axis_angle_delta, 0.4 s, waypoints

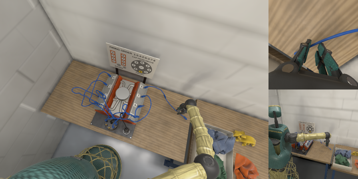R 771 -645 88, 0 0 -100, 92 39 0, 24. Base. Camera 326 -241 1303, 40 6 -91, 28 -96 6

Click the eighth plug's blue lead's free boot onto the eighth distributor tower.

position: -0.2 -2.5 5.1; rotation: 0.33 0.47 -0.82 10.3; gripper: 2.4
base: 0.0 0.0 0.0
